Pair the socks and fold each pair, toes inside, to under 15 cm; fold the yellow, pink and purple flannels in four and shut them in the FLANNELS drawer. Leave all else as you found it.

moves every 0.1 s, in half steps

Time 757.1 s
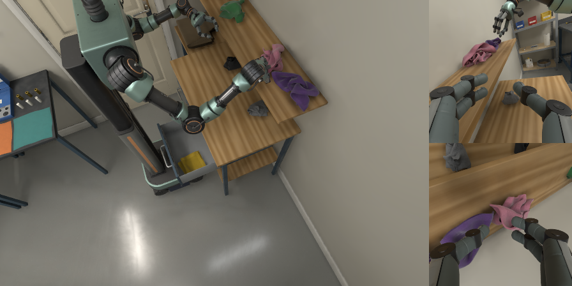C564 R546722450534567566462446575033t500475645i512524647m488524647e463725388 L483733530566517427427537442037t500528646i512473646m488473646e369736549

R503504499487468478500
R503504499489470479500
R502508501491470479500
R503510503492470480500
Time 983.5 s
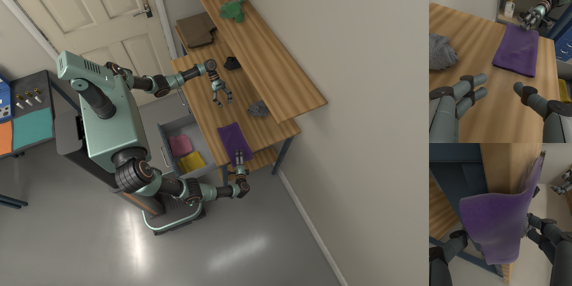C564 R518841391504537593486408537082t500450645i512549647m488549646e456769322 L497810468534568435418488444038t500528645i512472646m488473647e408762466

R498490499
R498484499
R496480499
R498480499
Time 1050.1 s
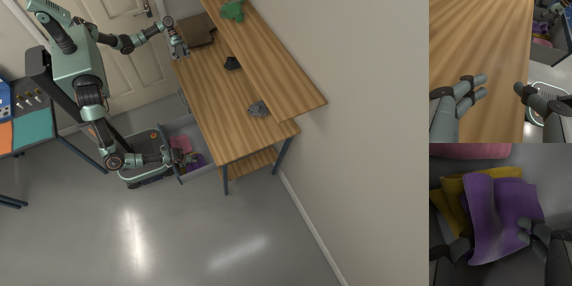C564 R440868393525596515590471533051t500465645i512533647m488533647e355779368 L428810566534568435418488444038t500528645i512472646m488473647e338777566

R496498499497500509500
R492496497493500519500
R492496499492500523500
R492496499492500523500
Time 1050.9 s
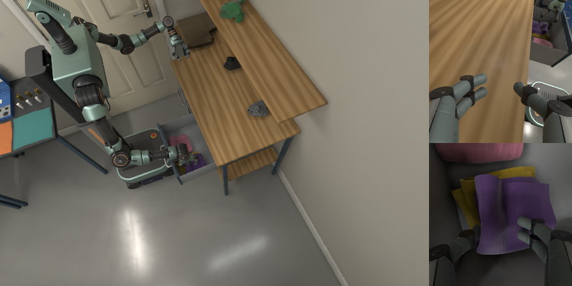C564 R438865393502600507594496534051t500465645i512533647m488533647e363781373 L428810566534568435418488444038t500528645i512472646m488473647e338777566

R497468501497500509500
R499466502
R497466501
R499464502
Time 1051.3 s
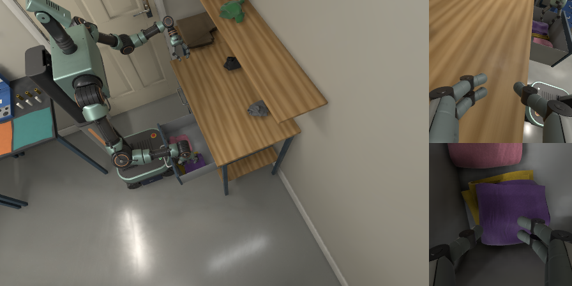C564 R438858393498600505594501534051t500465645i512533647m488533647e364780371 L428810566534568435418488444038t500528645i512472646m488473647e338777566

R501464504
R501464504
R499464502
R499464502
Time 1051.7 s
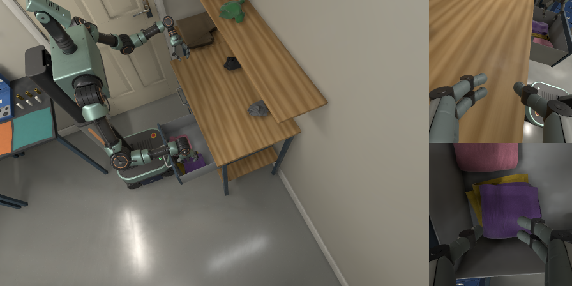C564 R438851394498600505594501534051t500465645i512533647m488533647e365777367 L428810566534568435418488444038t500528645i512472646m488473647e338777566

R501462504501500496500
R500464506503500492500
R499464508503500491500
R500464506503500491500
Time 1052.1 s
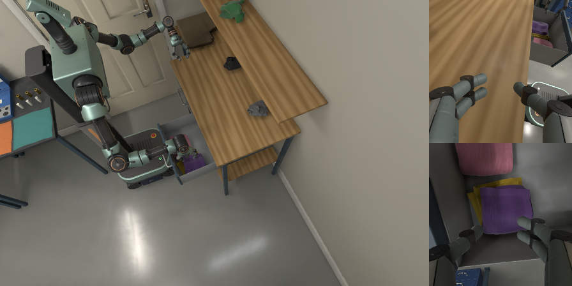C564 R439843395502600506594496534051t500465645i512533647m488533647e364773362 L428810566534568435418488444038t500528645i512472646m488473647e338777566

R502462507503500491500
R500462506503500491500
R502462507503500491500
R500466506503500492500
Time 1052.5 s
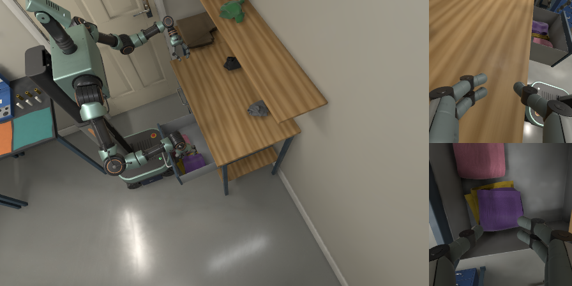C564 R440836396509599509593489534051t500465645i512533647m488533647e364766355 L428810566534568435418488444038t500528645i512472646m488473647e338777566

R499478504
R497490501503500499500
hold
hold
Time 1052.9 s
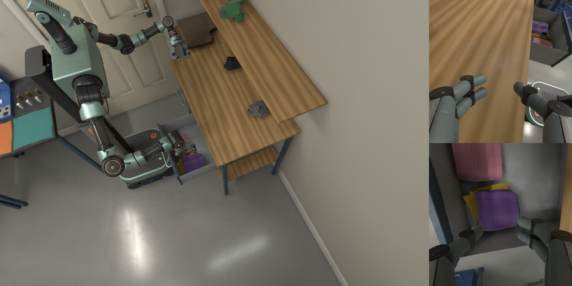C564 R440833397511599510593487533051t500465645i512533647m488533647e364763353 L428810566534568435418488444038t500528645i512472646m488473647e338777566

hold
hold
R505514498497500501500t500492500i500509500m500509500
R512532496496500505500t500484500i500516500m500516500
R514540497495500507500
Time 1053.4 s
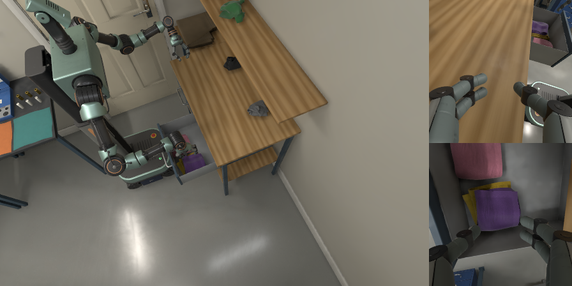C564 R441837396509599509593489534065t500458645i512540647m488540647e364768357 L428810565534568435418488444038t500528645i512472646m488473647e338777566

R514540497496500505500
R514540497496500505500t500497500
R514538497496500505500
R513538494495500507500
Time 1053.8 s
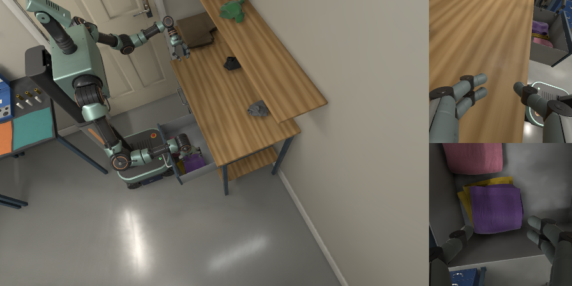C564 R444845396505600506594494534082t500450645i512548647m488549647e367776367 L428810566534568435418488444038t500528645i512472646m488473647e338777566

R512540496496500505500
R510540497499500504500
R504540499499500504500
R504538499
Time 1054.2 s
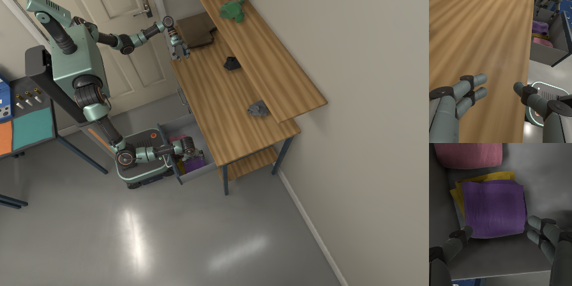C564 R446854395500600505594498534082t500450645i512549647m488549647e370780374 L428810566534568435418488444038t500528645i512472646m488473647e338777566

R504538499497500501500
R504538499497500501500
R502536501499500502500
R500522500499500502500
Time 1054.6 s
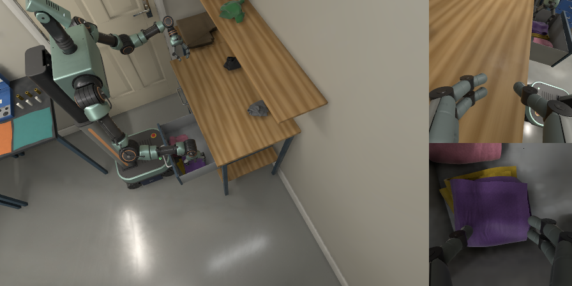C564 R447863395499600504594500534082t500450645i512549647m488549647e372783380 L428810566534568435418488444038t500528645i512472646m488473647e338777566

hold
hold
R498498499
R498500499
R498504499
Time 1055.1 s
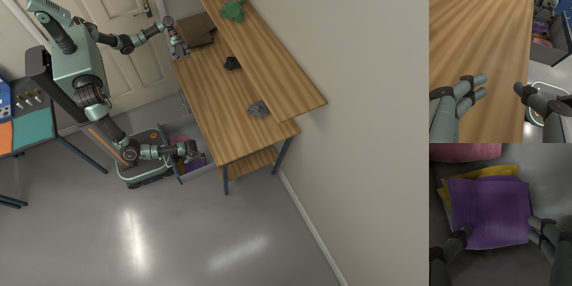C564 R448864395498600503594500534082t500450645i512549647m488549647e373783381 L428810566534568435418488444038t500528645i512472646m488473647e338777566

R498510499
R498512499
R498512499
R498512499
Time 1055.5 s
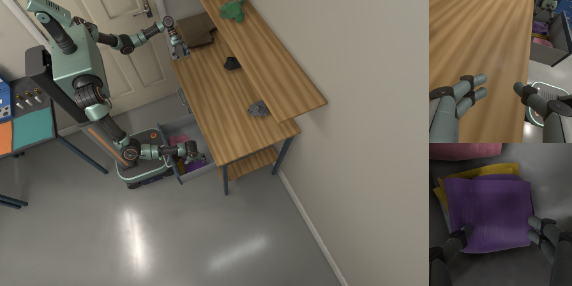C564 R447867395498600503594501534082t500450645i512549647m488549647e373784383 L428810566534568435418488444038t500528645i512472646m488473647e338777566

R497512501
R496514501
R497512501
R498512499
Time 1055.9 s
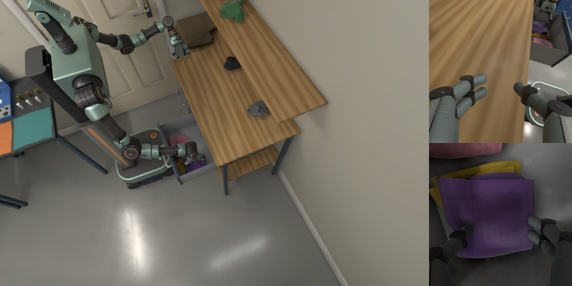C564 R447870395498600503594500534082t500450645i512549647m488549647e374784384 L428810566534568435418488444038t500528645i512472646m488473647e338777566

R498512499
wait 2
R496502499
Ri500501500
R496500499
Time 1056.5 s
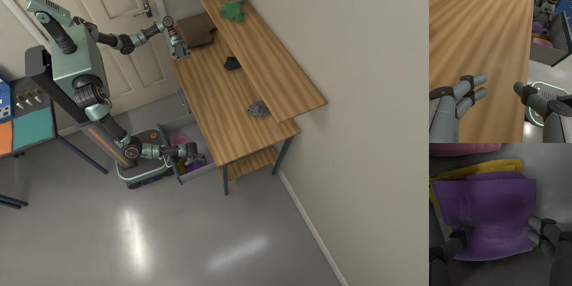C564 R447871395498600503594500534082t500450645i512549647m488549647e374784385 L428810566534568435418488444038t500528645i512472646m488473647e338777566

R497492501m500501499e501492503 L498490499e503490499
R498478499e501478503 L498474499e503476499
R498462499e502464501 L498458499e504462501
R498448499e499458497 L498446499e504456501
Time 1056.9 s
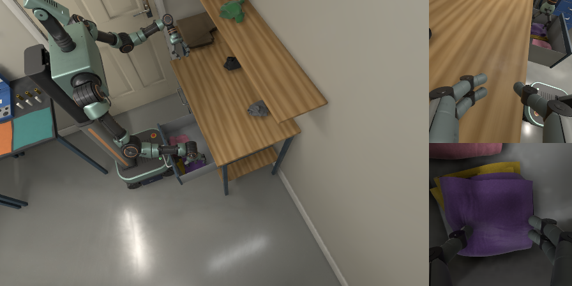C564 R447867395498600503594500534083t500450645i512549647m488550646e374780385 L428805566534568435418488444038t500528645i512472646m488473647e338773566

R498448499m500500501e499458497 L498448499e504456501
R498454499e502458501 L498456499e503458499
R498456499e502458501 L498458499e503456499
R499456502e503458503 L498458499e503456499
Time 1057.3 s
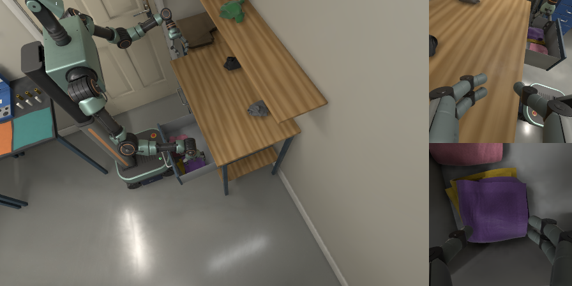C564 R447857395498600503594500534083t500450645i512549647m488550647e373771384 L428795566534568435418488444038t500528645i512472646m488473647e338764566

R498454499e502456501 L498454499e502456501
R498456499e503458503 L497456501e503456499
R498460499e505458504 L496460501e503456499
R499470502e507460511 L496472499e503458497
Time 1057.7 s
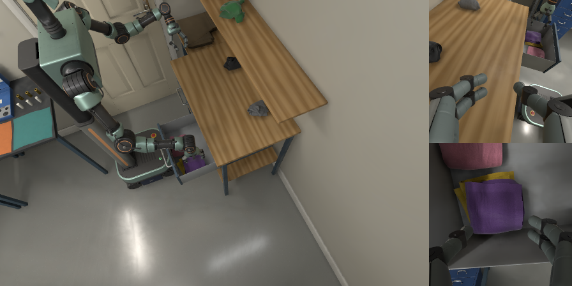C564 R447848395498600503594500534083t500450645i512549647m488550647e373762384 L428786566534568435418488444038t500528645i512472646m488473647e338755566

L498488499
R498496499
hold
L498494499
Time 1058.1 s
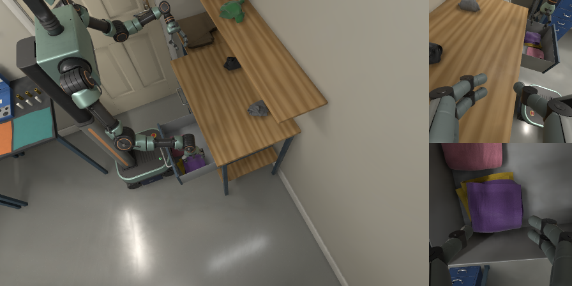C564 R447847395498600503594500534083t500450645i512549647m488550647e374759385 L428785566534568435418488444038t500528645i512472646m488473647e338752566

hold
R496494501t500504500i500496500m500497500
R489480502507500498500t500512500i500488500m500489500
R480466503512500496500i500488500m500489500
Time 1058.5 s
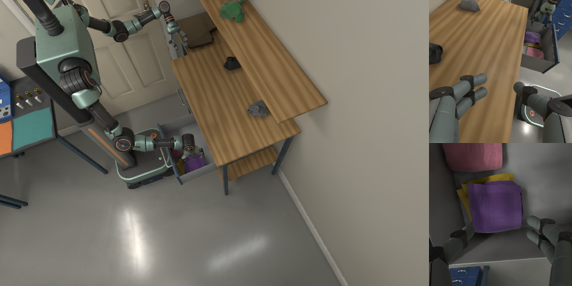C564 R446845395499600505594499534074t500454646i512545647m488546647e372759383 L428785566534568435418488444038t500528645i512472646m488473647e338752566

R473458503515500495500t500508500i500488500m500489500
R473458505517500495500t500508500i500495500m500489500
R472456507518500496500t500504500i500495500m500495500
R472460507518498496500t500505500i500496500m500495500
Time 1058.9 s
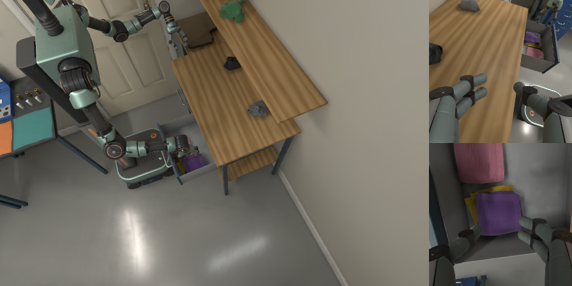C564 R441837396502599516594492534053t500465646i512535647m488534647e365755372 L428785565534568435418488444038t500528645i512472646m488473647e338752566

R463474503518498498500m500497499
R454488498518498498500t500510498i500492499m500492498
R450494497518498498500t500503499i500497499m500497499
R448494496520496497500t500499500i500501500m500501500
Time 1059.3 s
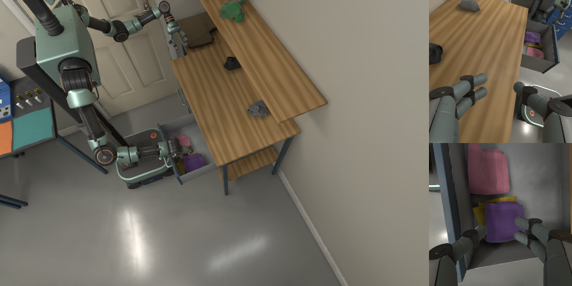C564 R433833397504596529593486534040t500472644i512529646m488528646e358748361 L428785566534568435418488444038t500528645i512472646m488473647e338752566

R448494498520496497500i500503501m500503501
R448496498520496497500
R450496497518498496500
R448496496518498496500
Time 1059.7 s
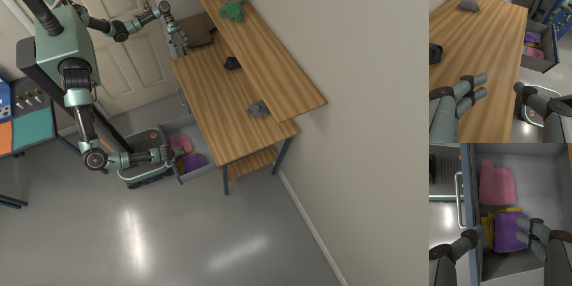C564 R422833397505591542592479533046t500468645i512532647m488531647e352740352 L428785565534568435418488444038t500528645i512472646m488473647e338752566

R448496498520496499500
R448496498520496497500
R447498500521496490500
R446500502519496483500
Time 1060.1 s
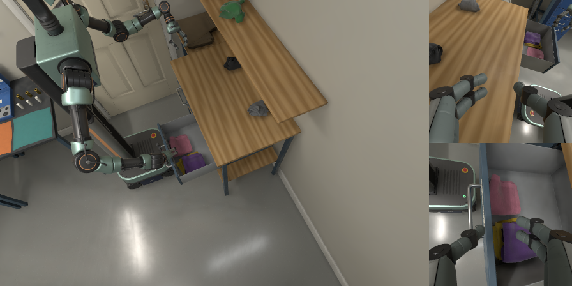C564 R411832397507583555590471532046t500468645i512532647m488531647e348733347 L428785565534568435418488444038t500528645i512472646m488473647e338752566

R444502503518496481500
R444502501518494479500
R444502501518494479500
R450504503518496479500
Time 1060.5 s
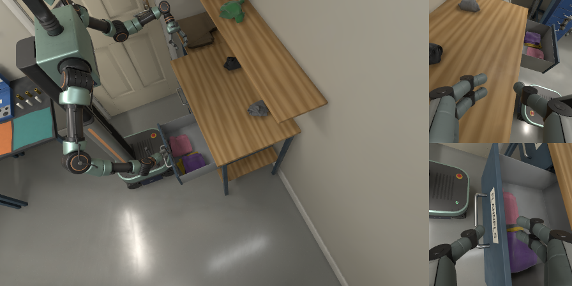C564 R400833397517574565584454530046t500468645i512532647m488531647e340729345 L428785565534568435418488444038t500528645i512472646m488473647e338752566

R460504505513500477500
R473506505506504472500
R475508504502506471500
R477508504501506473500
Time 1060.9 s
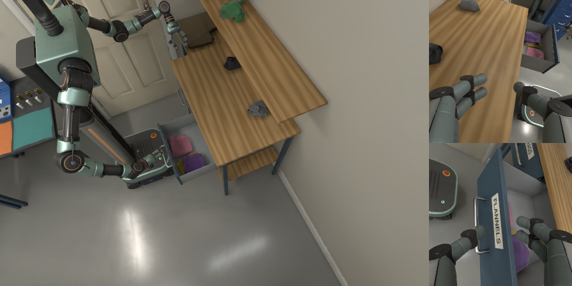C564 R394834398531565569574438526046t500468645i512532647m488531647e331731348 L428785565534568435418488444038t500528645i512472646m488473647e338752566

R477508504500508472500
R479506505500508472500
R477508504501506473500
R479508505501506473500
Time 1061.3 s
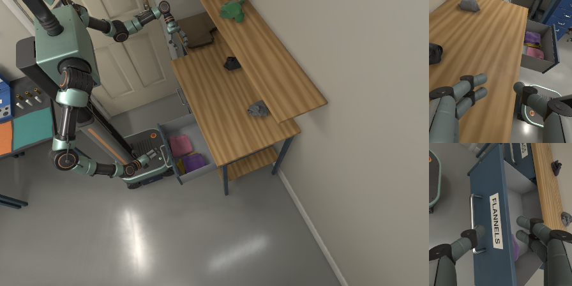C564 R390836399547557567562424521046t500468645i512532647m488531647e322734353 L428785566534568435418488444038t500528645i512472646m488473647e339752566

R488504504501504481500
hold
R498498499
hold
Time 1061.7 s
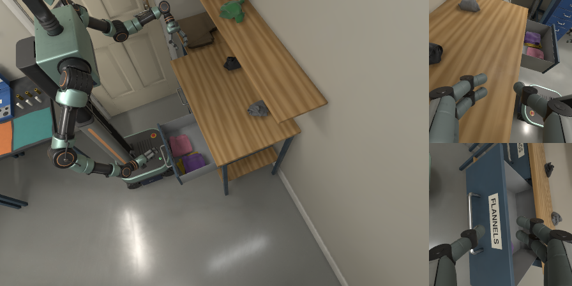C564 R388836399553553567556419520046t500468645i512532647m488531647e319736356 L428785566534568435418488444038t500528645i512472646m488473647e339752566

hold
hold
R496500501
hold
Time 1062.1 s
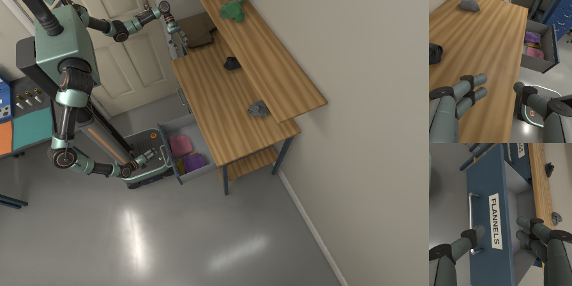C564 R388837399552553567556420520046t500468645i512532647m488531647e319736356 L428785565534568435418488444038t500528645i512472646m488473647e339752566

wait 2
L498500499
R498506499e500510500 L498506499e500508500
R498522499e500524500 L498520499e500522500
R498538499e501540503 L497536501e500538500
